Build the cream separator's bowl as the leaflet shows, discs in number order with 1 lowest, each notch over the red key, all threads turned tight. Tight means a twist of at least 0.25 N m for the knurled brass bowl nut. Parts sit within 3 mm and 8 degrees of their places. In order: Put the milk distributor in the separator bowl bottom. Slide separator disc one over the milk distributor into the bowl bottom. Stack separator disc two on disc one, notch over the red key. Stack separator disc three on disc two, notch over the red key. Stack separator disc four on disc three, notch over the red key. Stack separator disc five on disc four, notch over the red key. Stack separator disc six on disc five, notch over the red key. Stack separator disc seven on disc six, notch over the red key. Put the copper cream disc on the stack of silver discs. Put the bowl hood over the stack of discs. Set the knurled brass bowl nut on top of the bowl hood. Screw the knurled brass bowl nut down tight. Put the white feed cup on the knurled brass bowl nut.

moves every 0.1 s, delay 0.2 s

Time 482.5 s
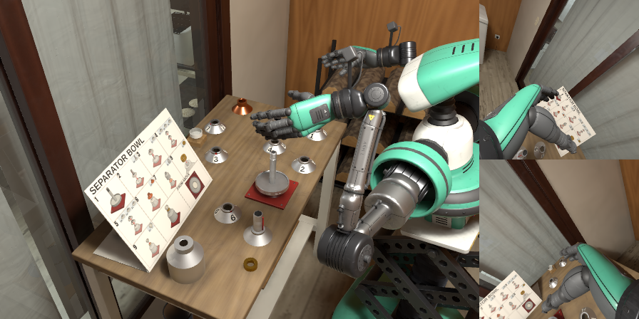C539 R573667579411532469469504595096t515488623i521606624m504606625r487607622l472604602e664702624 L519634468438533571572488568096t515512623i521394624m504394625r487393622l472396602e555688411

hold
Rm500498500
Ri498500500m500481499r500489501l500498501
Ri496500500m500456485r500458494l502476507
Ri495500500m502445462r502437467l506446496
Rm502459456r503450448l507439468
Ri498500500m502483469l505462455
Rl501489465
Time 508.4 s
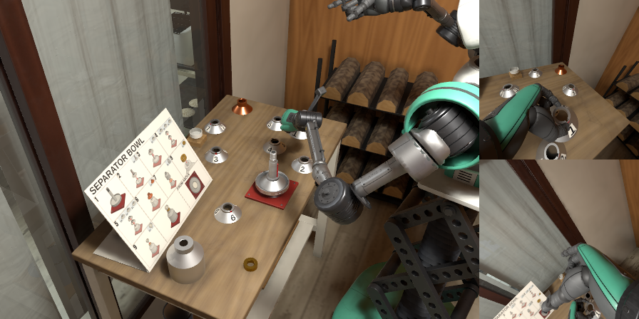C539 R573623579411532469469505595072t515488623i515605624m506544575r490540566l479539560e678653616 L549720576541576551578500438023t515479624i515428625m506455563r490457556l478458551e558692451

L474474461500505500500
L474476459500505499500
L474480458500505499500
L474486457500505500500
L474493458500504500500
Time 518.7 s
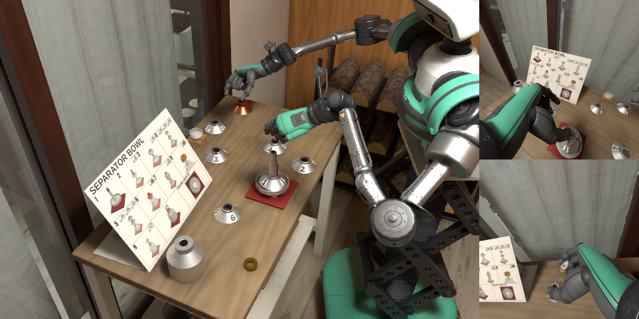C539 R493700594455564438419500559034t515513624i515580625m506544574r490540566l479539560e613665643 L528686523478577559594500535036t515488624i515418625m506457574r490460566l478461560e584685426

L524529539500508500500e501516522
L523537534500508500500e506517515
L522542529500507500500e510516511
L520545525500507500500e512515508
L519547522500507500500e513515506
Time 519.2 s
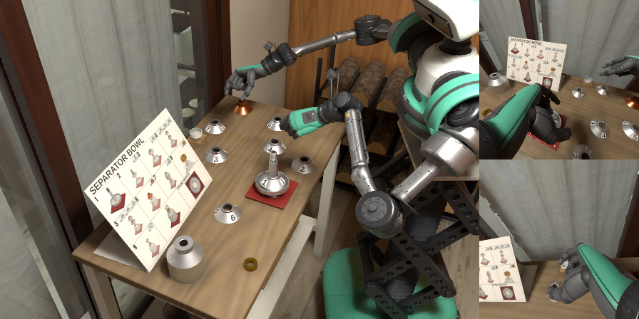C539 R493700594455564438419500558034t515513624i515580625m506544574r490540566l479539560e613665643 L541701545486578561598500522036t515488624i515418625m506457574r490460566l478461560e581692440

L518550519500507500500e513514504
L517550516500506500500e513513504
L515549514500506500500e513512505
L514545513500506500500e512511506
L511535510500504500500e509508506
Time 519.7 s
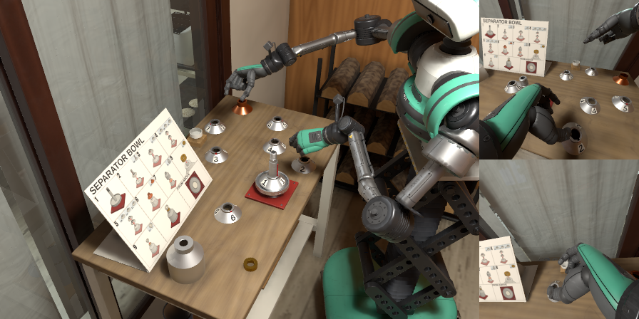C539 R493700594455564438419500558034t515513624i515580625m506544574r490540566l479539560e613665643 L550727556494578562600500510036t515488624i515418625m506457574r490460566l478461560e587700444

L507523507500503500500
L503511503
L501504500
hold
hold
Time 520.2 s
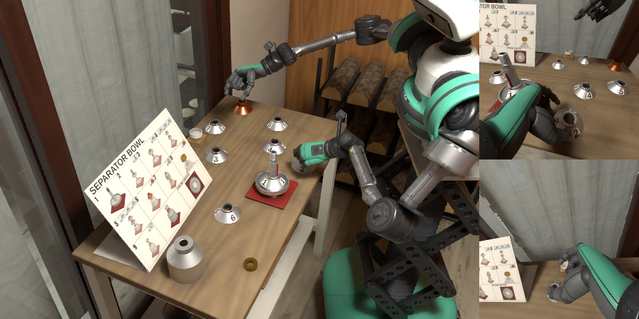C539 R493700594455564438419500558034t515513624i515580625m506544574r490540566l479539560e613665643 L555741560498579562600500503036t515488624i515418625m506457574r490460566l478461560e592703446

hold
L499506506t500498500i500501500
L499513511t500494500i500506500m500500499r500500499l501500499
L499517513t500498500i500502500m500500501r500500501l501500500
L499517512t500497500i500503500r500500501
L500515509t500501500i500499500
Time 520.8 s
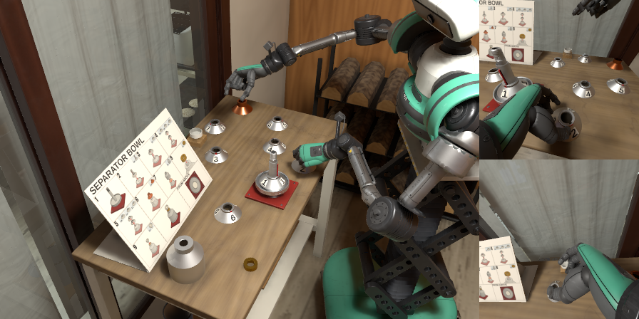C539 R493700594455564438419500559034t515513624i515580625m506544574r490540566l479539560e613665643 L554745563498579562600500504031t515485624i515421625m506457573r490460565l479461559e592705448

L500512503
L501506500e499500502
L500502499
hold
L500500500
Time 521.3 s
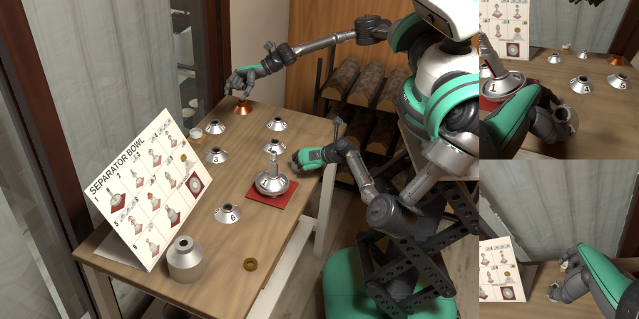C539 R493700594455564438419500558034t515513624i515580625m506544574r490540566l479539560e613665643 L554751566498579562600500504031t515485624i515421625m506457575r490460566l479461560e593706453

Lt500497500i500503500
Lt500495500i500505500
Li500501500
Lt500498500i500502500
Lt500494499i501507499m500500498r500500498l500500498
Lm500500497r500500497
Lt500493499i501508499m500500497r500500497l500500497
L500500500i500507499m500500497r500500497
L500499500t499494499m500500497r500500497l500500498
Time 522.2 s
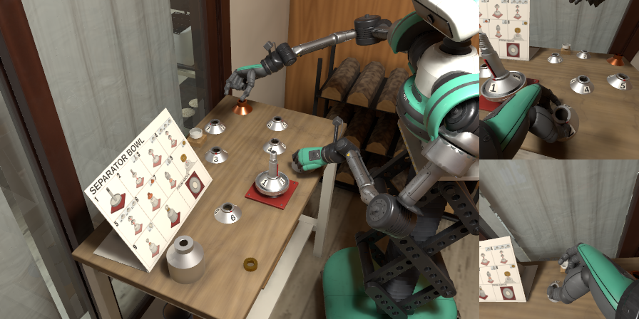C539 R493700594455564438419500558034t515513624i515580625m506544574r490540566l479539560e613665643 L554751566498578562600500504026t516481624i516424625m506457573r490460565l479461558e593706453

L500498500i500507499m500500497r500499498l500499498
L500497500t499493499i500507499m500500497r500499498l500499498
L499490500t501492499i501508499m500500497r500499498l500499498
L499481499t501490499i501509499r500499498l500499498
L496474496500503499500t502489498i501510498m500499498r500499498l500499498
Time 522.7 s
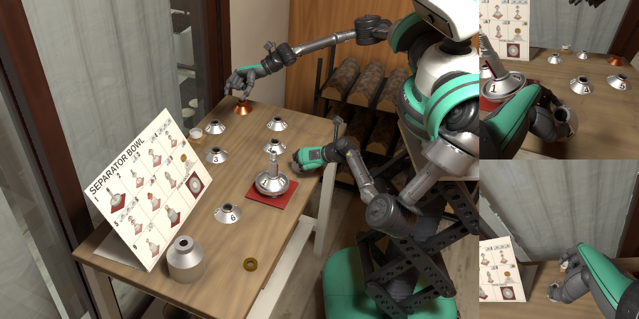C539 R493700594455564438419500558034t515513624i515580625m506544574r490540566l479539560e613665643 L554750566498579562600500504024t515480624i515426625m506456568r490459561l479460555e593706453

L493468494499506499500e483485488
L488460490500509500500m500499498r499499498l500500498e477478482
L485455487500512500500t501489498i501511498m500499498e476472477
L484453485500514500500m500500498r499499498e476468476
L483452484500514500500
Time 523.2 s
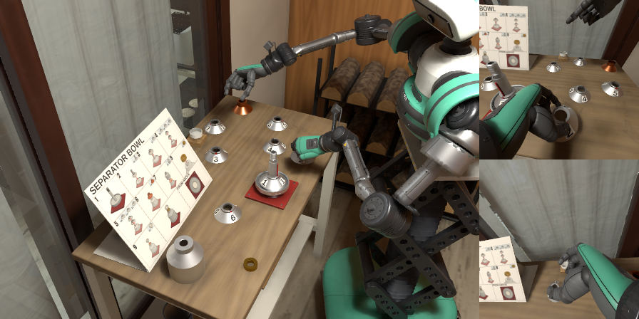C539 R493700594455564438419500558034t515513624i515580625m506544574r490540566l479539560e613665643 L551735563503579561600500496023t516479624i515427625m506455565r490458558l478458552e586700448

L481454482500514499500t500489498m500500499
L478457480500515499500
L474465475500516499500
L469473469500516499500
L465484464501515499500
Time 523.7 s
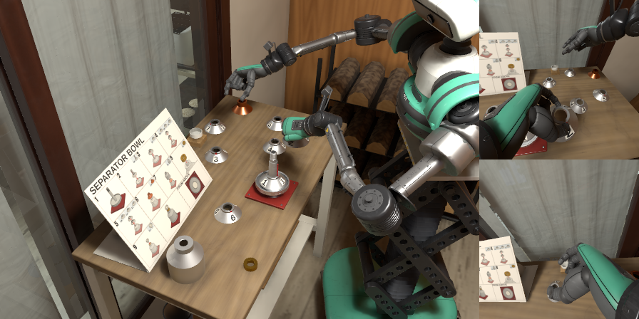C539 R493700594455564438419500558034t515513624i515580625m506544574r490540566l479539560e613665643 L543711554519579558595500470023t515479624i515427625m506455563r489457556l478459551e576682435

L464495463501514499500
L470507469501514500500
L478516477500513500500
L489520488500510500500
L496518496500507500500
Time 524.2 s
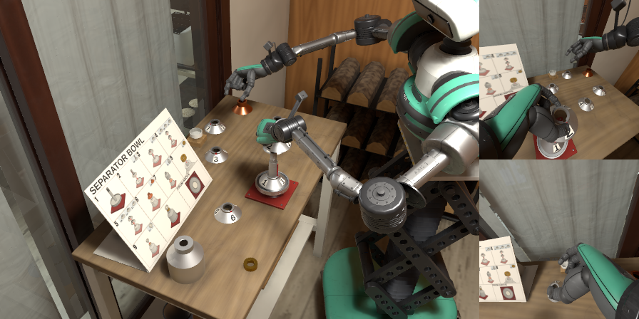C539 R493700594455564438419500558034t515513624i515580625m506544574r490540566l479539560e613665643 L526704536534579551583500445023t515479624i515427625m506455563r489457556l478459551e575670426

L500511499
Lt501493499i500507499
L501500500t501496500i500504500m500500501r500500501
Lm500501502l501500501
Lm500501503r500501502l501501502
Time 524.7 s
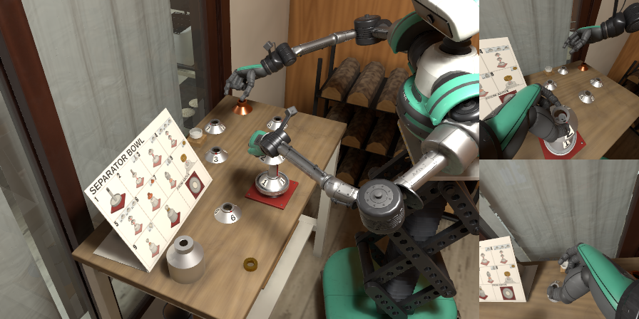C539 R493700594455564438419500558034t515513624i515580625m506544574r490540566l479539560e613665643 L523712533540578547577499436023t515479624i515426625m506455563r489457556l478459551e575673428

hold
hold
L502504502501502501500
L504510503502503502500
L503519502
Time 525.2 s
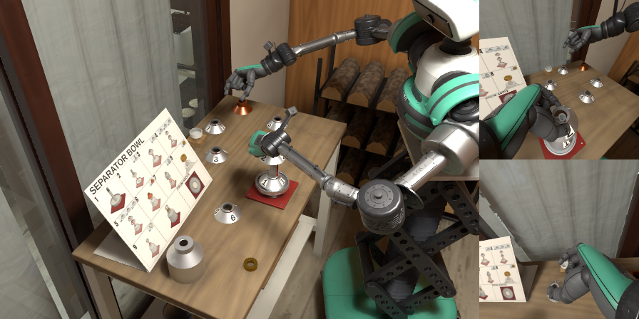C539 R493700594455564438419500558034t515513624i515580625m506544574r490540566l479539560e613665643 L523712533540579547577499436024t515480625i515426625m506456566r490458558l478460553e575673428

L501524500
L501522500
L501516500e500503502
L501512500
L500510499
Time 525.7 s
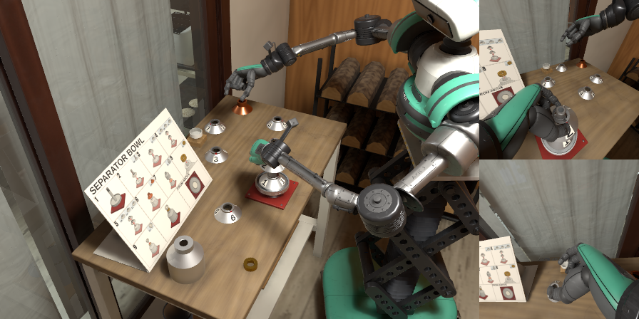C539 R493700594455564438419500558034t515513624i515580625m506544574r490540566l479539560e613665643 L524721534540578548575502434024t515480625i515426625m506456566r490458558l478460553e576678429

L501515500
L500519500
L500521500
L500521500
L500516500
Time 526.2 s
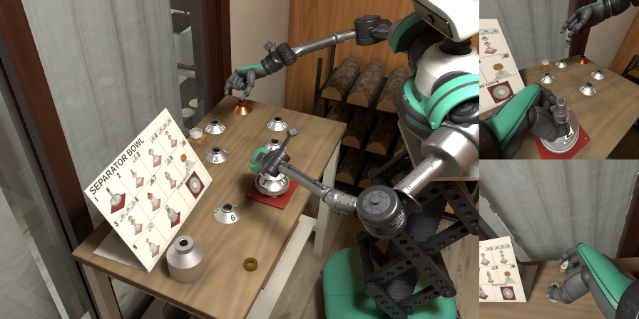C539 R493700594455564438419500558034t515513624i515580625m506544574r490540566l479539560e613665643 L524729534540578548575502434024t515480625i515426625m506456566r490458558l478460553e577680431

L500510499
hold
L501501500499501500500
Lt499494499i501506499m500500501r500500501
L500501500t499495499i501505499
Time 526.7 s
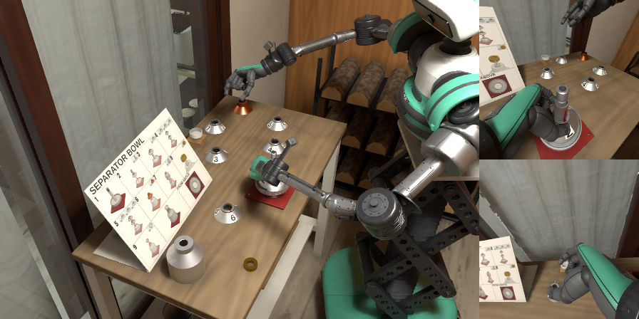C539 R493700594455564438419500558034t515513624i515580625m506544574r490540566l479539560e613665643 L524736534540578548575502434024t516480625i515426625m506456566r490458558l478460553e578684433

hold
Lt499493499i500506499
Lt499494499i500505499m500500499r500500499
Lt500498500i500502500r500500499
Lt500501500i500499500m500500501r500500501
Lt500502500i500499500m500500501r500500501
Lt500502500i500498500
Lt500503500i500497500
Lt500506500i500495500m500500501r500500501l500500501
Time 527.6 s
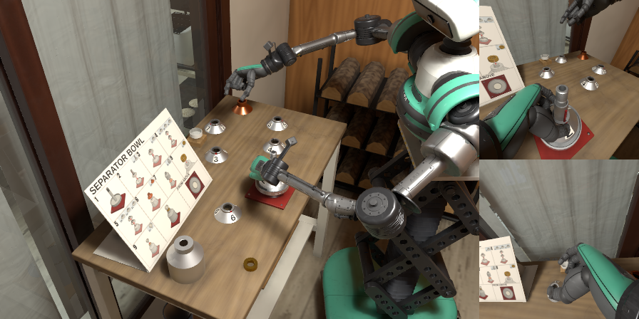C539 R493700594455564438419500558034t515513624i515580625m506544574r490540566l479539560e613665643 L524737534540579547575501434026t516482624i515425625m506456567r490458560l479460553e578684433

Lt500505500i500494500m500501504r500500502l500501502
Lt500503500i500497500m500501505r500500503l501502503
Lm500500505r500500503l501502503
Li500501500
Lm500500502r500500502l500500502
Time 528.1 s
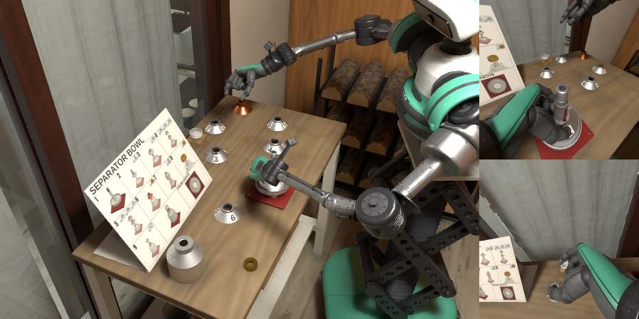C539 R493700594455564438419500558034t515513624i515580625m506544574r490540566l479539560e613665643 L524737534540579547575501434034t515487625i515419625m506457571r490458562l479461556e578684433

L499498499r500500502
L496490495m500500501
L491481489r500501501l500499501
L485471481500496500500r500501501
L482466474500492500500
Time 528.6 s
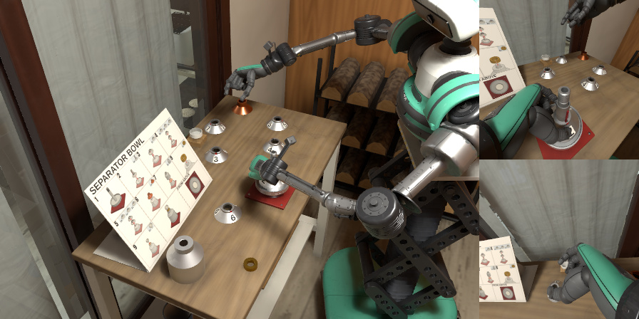C539 R493700594455564438419500558034t515513624i515580625m506544574r490540566l479539560e613665643 L523734532540579547575501434034t515487624i515420625m506457574r490459565l479462558e578683432

L483468470501487500500e506480474
L485474470501483500500
L487478470500481499500
L487479471500481499500
L486479470501481500500
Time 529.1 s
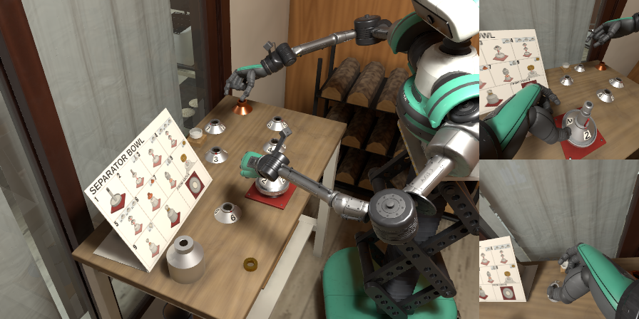C539 R493700594455564438419500558034t515513624i515580625m506544574r490540566l479539560e613665643 L513718517527578556589501455034t515487624i515420625m506457574r490460566l478461559e581672419

L486480470501481500500
L487481470500481499500
L486481470500481500500
L486482470501481500500
L486483470501481499500
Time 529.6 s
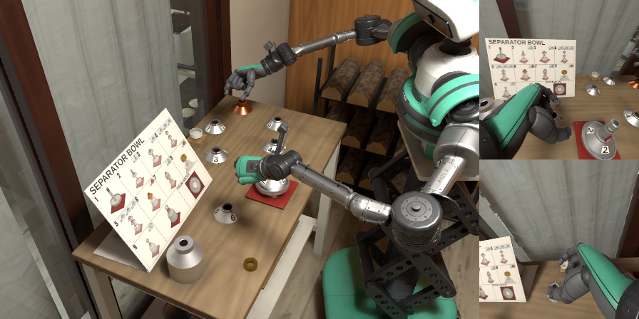C539 R493700594455564438419500558034t515513624i515580625m506544574r490540566l479539560e613665643 L506708502509578562599501485034t515487624i515420625m506457574r490460566l478461559e587667411

L486485470500481499500
L486486470500481500500
L485488469501481500500
L485490469501481500500e505494496
L485494469500481500500e503495497
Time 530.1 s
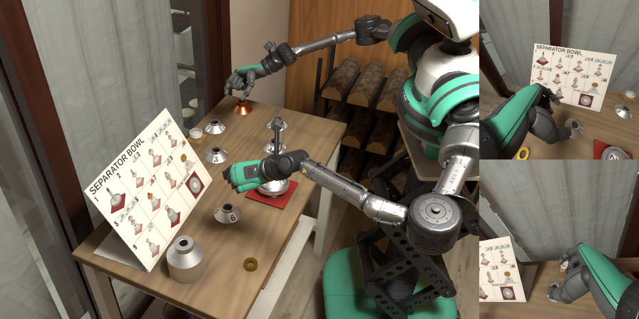C539 R493700594455564438419500558034t515513624i515580625m506544574r490540566l479539560e613665643 L498700486486577562598501521034t515487624i515420625m506457574r490460566l478461559e593663405

L486497469500481500500
L486502470500481500500
L486504472500482500500
L489505479500487500500
L493504486500491500500
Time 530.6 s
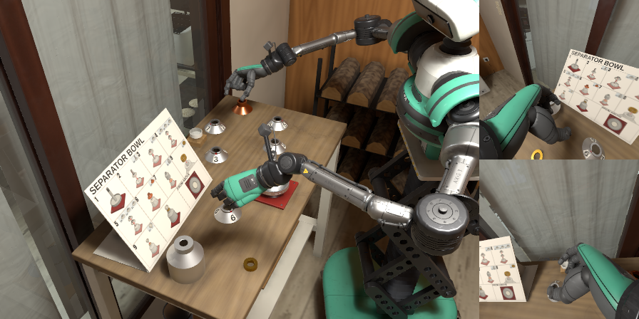C539 R493700594455564438419500558034t515513624i515580625m506544574r490540566l479539560e613665643 L489698469466577554585500553034t515487624i515420625m506457574r490460566l478461559e595662404

L497502493
hold
L500500500
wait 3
R500499499499500500500
R500497497496500500500
